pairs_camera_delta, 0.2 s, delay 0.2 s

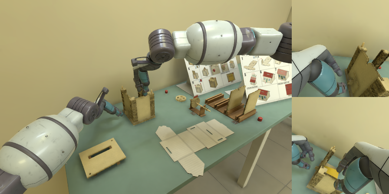R -14 -33 734, 2 84 55, -44 -48 76, 22, tips 22 37 153, 30 79 155, 6 79 155. L -138 73 798, 63 38 68, 59 33 -73, 10, tips 21 -37 153, 23 -80 155, 9 -54 93. Base. Camera 517, -6 -86 -51

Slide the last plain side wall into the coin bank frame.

R: position x=+86 y=-22 z=-15 rotation rx=-0.7 ry=-0.5 rz=-0.7 thumb thumb_x=+0 thumb_y=-1 thumb_z=+0 index index_x=+0 index_y=+0 index_z=+0 middle middle_x=+0 middle_y=+0 middle_z=+0 | L: position x=+0 y=-1 z=-1 rotation rx=+0.1 ry=+0.0 rz=+0.0 grip=+1 thumb thumb_x=-1 thumb_y=+0 thumb_z=+0 index index_x=+0 index_y=+0 index_z=+1 middle middle_x=+0 middle_y=+0 middle_z=-1 | base forward=+0 left=+0 turn_left=+0.0
